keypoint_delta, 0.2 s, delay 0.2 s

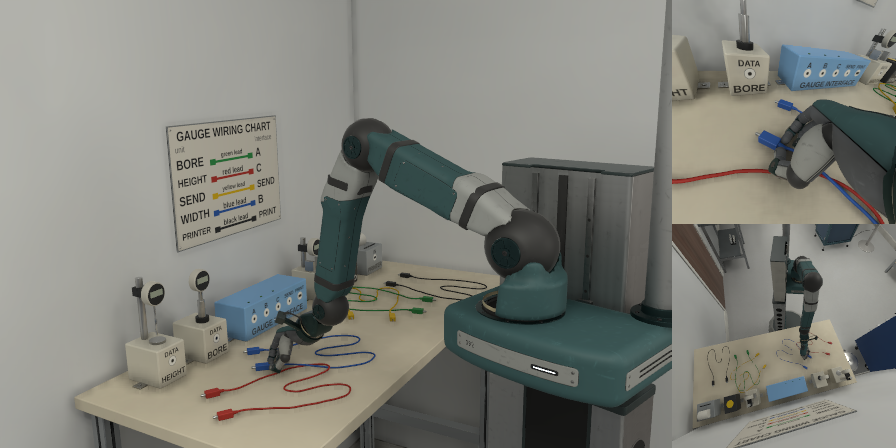R -168 629 1360, -49 87 -12, -25 0 97, 3, tips 18 33 107, 18 57 108, 6 44 72. Base. Camera 626, -1 22 98, 100 3 0

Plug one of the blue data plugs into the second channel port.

R500486499500500505502500496t502523486i505479485m500500495 B500500500
